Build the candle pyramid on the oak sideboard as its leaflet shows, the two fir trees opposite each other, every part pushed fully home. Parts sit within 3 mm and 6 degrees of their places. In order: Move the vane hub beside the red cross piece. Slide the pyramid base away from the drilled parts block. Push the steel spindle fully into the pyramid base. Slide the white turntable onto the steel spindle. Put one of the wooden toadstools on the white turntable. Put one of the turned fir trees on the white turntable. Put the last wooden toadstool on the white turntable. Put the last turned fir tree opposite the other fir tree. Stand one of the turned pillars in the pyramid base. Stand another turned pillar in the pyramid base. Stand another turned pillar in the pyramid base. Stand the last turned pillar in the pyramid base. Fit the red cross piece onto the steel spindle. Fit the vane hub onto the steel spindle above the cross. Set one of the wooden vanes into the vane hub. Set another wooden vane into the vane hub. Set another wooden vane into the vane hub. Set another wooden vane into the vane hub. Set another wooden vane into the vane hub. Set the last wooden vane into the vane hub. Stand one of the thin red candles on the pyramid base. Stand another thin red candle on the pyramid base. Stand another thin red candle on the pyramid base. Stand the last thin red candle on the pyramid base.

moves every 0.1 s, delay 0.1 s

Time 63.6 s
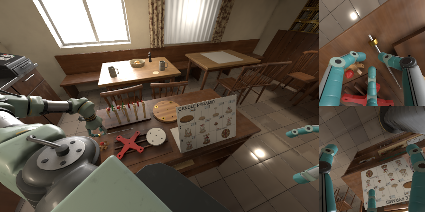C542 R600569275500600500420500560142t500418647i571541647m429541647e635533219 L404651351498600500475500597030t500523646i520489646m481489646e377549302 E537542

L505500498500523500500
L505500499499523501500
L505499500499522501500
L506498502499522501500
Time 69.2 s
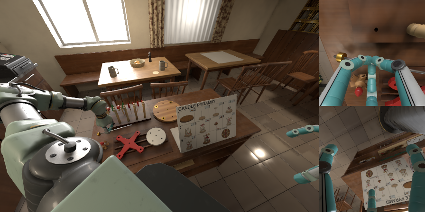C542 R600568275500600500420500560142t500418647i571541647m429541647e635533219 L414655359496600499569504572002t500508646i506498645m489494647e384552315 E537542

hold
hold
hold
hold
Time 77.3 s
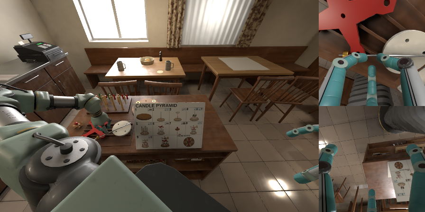C542 R600568275500600500420500560142t500418647i571541647m429541647e635533219 L414647354500600500544500590022t500519647i516490647m483491647e379548307 E537542

L502515500
L501513500
L500510499
L500507499
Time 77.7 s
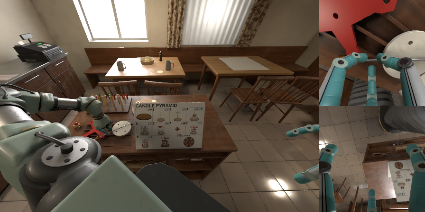C542 R600568275500600500420500560142t500418647i571541647m429541647e635533219 L414652355501600500546499589022t500519647i516490647m483491647e381549309 E537542

L500506498
L500505499
hold
Lt500499500i499501500m501500500
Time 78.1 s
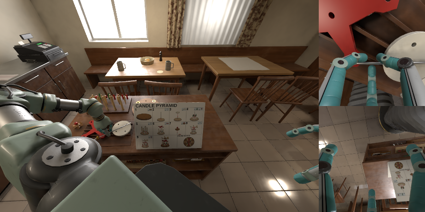C542 R600568275500600500420500560142t500418647i571541647m429541647e635533219 L414655355501600500546499589022t500519647i516490647m483491647e382550311 E537542

L500499498t500496498i495503498m505503498
Lt500495500i496503500m504502500
L499499497i496502500m504502500
L499498497t500499500i498501499m502501499
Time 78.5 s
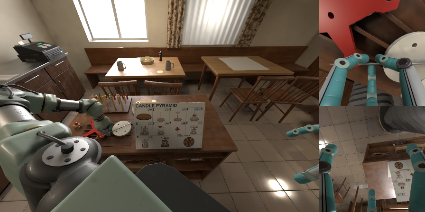C542 R600568275500600500420500560142t500418647i571541647m429541647e635533219 L414655355501600500546499589014t500515646i513493646m487492646e382550311 E537542

Lt500494497i492504496m508504496
Lt500492496i490506494m511506494
Lt500494497i492505496m508505496
hold
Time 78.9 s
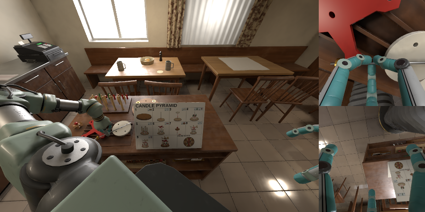C542 R600568275500600500420500560142t500418647i571541647m429541647e635533219 L414655354501600500546499589005t500511644i508497643m489494645e381550311 E537542

Lt500496499
Lm508505496
hold
Lt500496498i495501498m509505496
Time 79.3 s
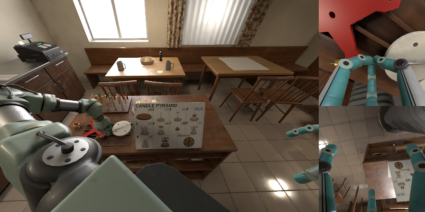C542 R600568275500600500420500560142t500418647i571541647m429541647e635533219 L414655354501600500546499589004t500510645i507498643m489494645e381550311 E537542

Li494501498m510506495
Lt500495498
Lt500497499i496501499m506504497
Lt500499499i499500499m501501499
